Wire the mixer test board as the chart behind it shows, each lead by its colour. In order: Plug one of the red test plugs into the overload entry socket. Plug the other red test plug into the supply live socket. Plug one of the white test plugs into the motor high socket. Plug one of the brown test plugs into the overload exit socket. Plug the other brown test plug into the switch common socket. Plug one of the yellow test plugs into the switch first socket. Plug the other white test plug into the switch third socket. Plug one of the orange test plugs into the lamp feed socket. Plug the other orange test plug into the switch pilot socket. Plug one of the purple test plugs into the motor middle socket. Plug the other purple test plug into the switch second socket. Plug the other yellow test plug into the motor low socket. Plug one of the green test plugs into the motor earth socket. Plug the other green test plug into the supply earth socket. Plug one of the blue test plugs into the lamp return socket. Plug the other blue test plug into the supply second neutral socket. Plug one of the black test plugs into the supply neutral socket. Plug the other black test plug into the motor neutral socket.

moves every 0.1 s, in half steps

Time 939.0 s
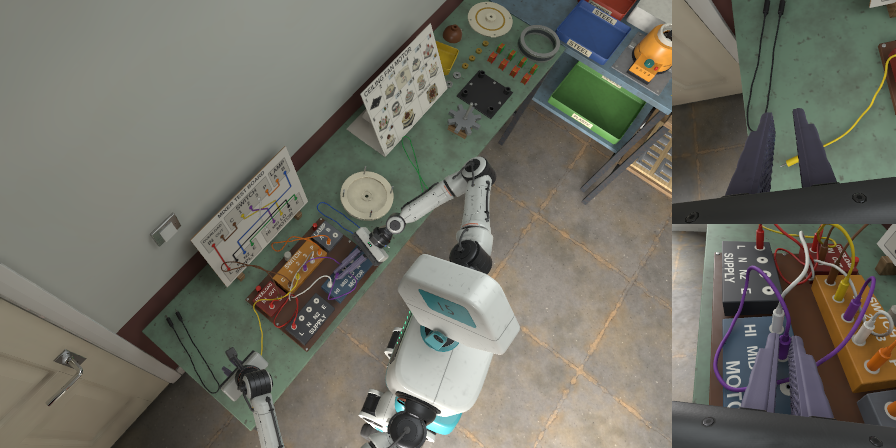C567 R519941389432555452442500581013e623863446 L439908310461588527566506575020e491855220

R518484513 L517542502454526506500
R523454520499502496500 L518542503445532506500
R523422525498506491500 L517540502444534504500
R522420531496512483500 L514534499450530499500
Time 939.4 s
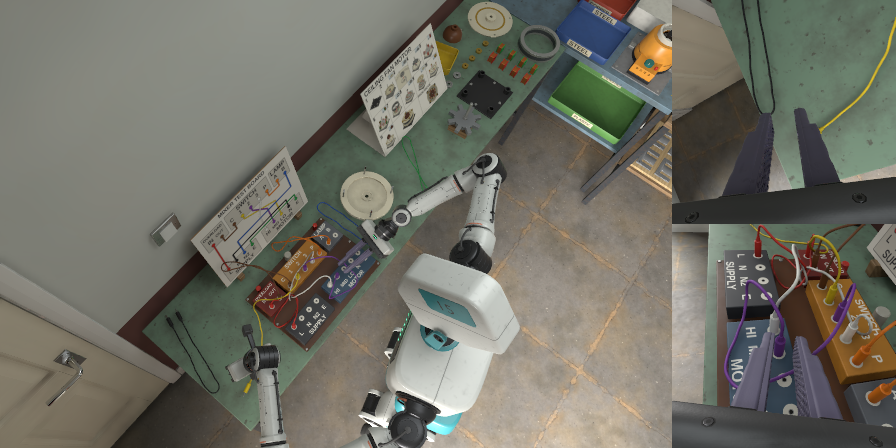C567 R524931394433557453444502583021e631855445 L443917310460592502580534549023e483855235

R520432535496518475500 L512528498459526497500
R520442543495522471500 L511526501462524495500
R529454571495532463500 L513532503455526492500e483496575
R543468601496542454500 L514536502449532487500
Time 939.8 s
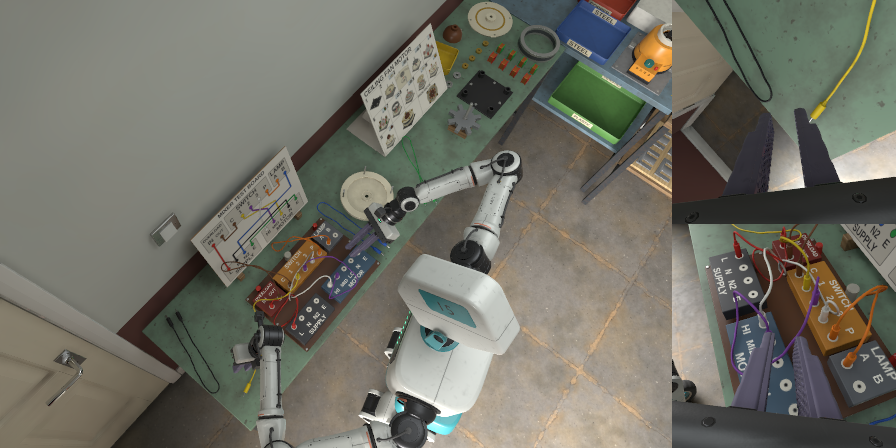C567 R529918405440571463462515591021e640845442 L445924310462590479589542519023e479855250

R553480617497550451500 L517538502445534483500
R555488620498556450500 L517540502444532478500
R555492623502560452500 L516542500446530474500
R554494624506562457500 L517544502448528470500e513516600
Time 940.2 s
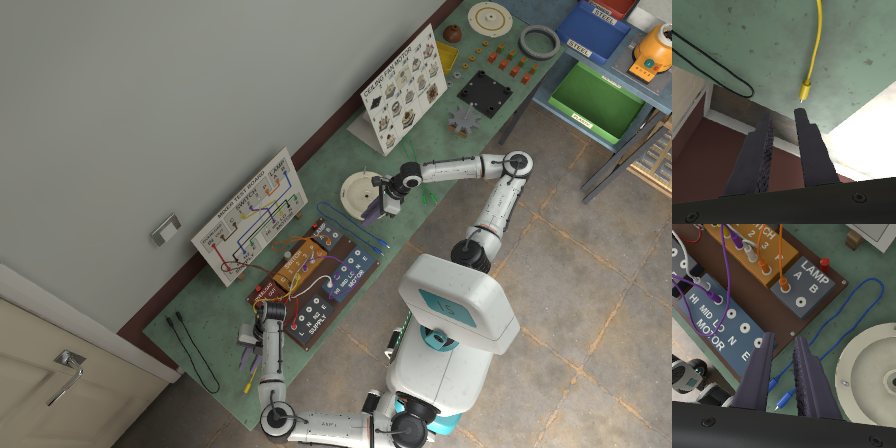C567 R541915431459590484509522597021e644842439 L449932310467581451595527481023e479858271

R555494623510562461500 L517548502453526471500e519514597
R555492623512560467500 L515548503460522473500e527528584
R553492617511554473500 L511542501476512483500e523532554
R548494605511544478500 L506530501492504493500
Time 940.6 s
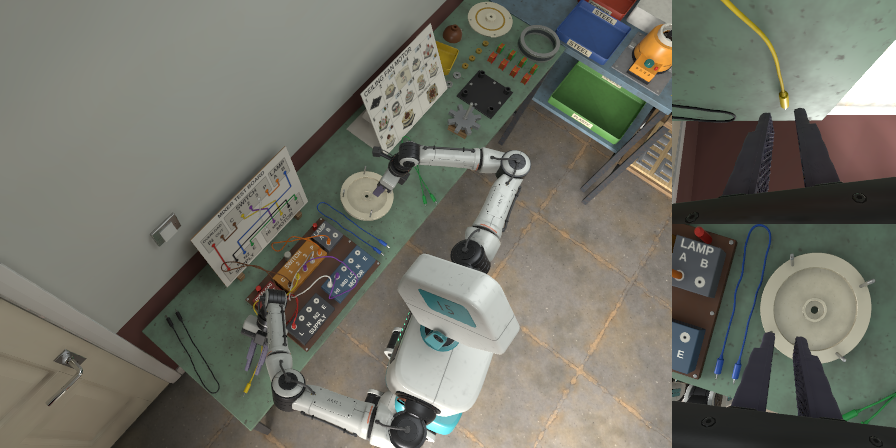C567 R554912458480598505554507584021e641843441 L452942311473569433593500463023e484864289

R535498575508526488500 L500514500
R520500543
R508502519502500499500 L500500500501500502500
R502502506
